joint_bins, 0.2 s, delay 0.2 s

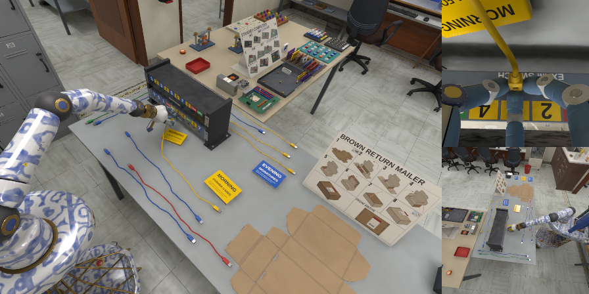R joints -57 70 -29 68 -7 4 -17, 668 448 85, 70 24 -67, 1 94 35, 10, tips 0 -16 145, 15 8 145, -5 2 145. Torso joints 588. Base. Camera 411 -432 944, 35 54 -77, 88 -46 8

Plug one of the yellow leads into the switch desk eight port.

128 128 128 128 128 128 128 17 128 128 128 128 128 128 126 130 129 128 128 128 128
